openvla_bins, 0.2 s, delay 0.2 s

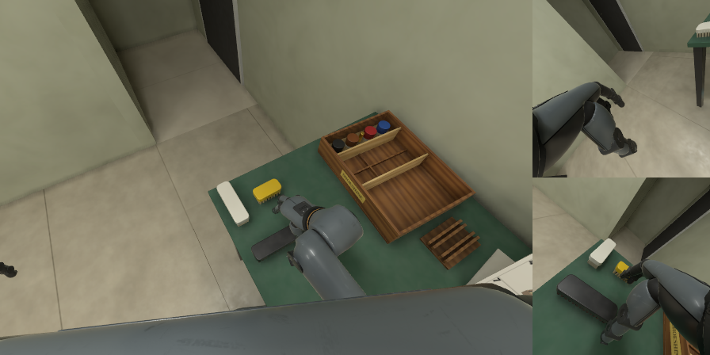R 64 126 664, 2 53 85, -50 -73 46, 96, tips 17 -13 122, 29 106 123, 6 107 125, -13 40 67. L -524 229 488, -1 53 85, 17 84 -52, 46, tips 16 -4 123, 27 -88 125, 6 -44 75, -13 -40 66. Base. Head -6 58. Camera 744, 0 -53 -85

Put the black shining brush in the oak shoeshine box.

121 135 132 128 127 128 193 127 132 128 127 122 128 128 122 128 128 128 128 128 128 128 128 128 128 121 128 128 128 128 128 128 128 128 128 128 128 128 128 128 128 128 128
